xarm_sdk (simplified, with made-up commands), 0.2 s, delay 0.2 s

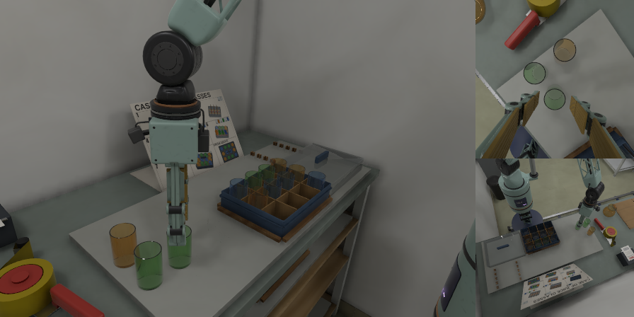R 630 425 964, 0 0 -100, 71 -71 0, 76. Camera 202 780 1363, 57 -72 -40, -77 -64 5
arm.set_servo_cartesian([630.5, 425.2, 964.3, -179.9, 0.0, 44.9])
arm.set_gripper_position(369)

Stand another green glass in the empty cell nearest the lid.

arm.set_servo_cartesian([630.8, 425.7, 944.6, -179.9, -0.1, 44.9])
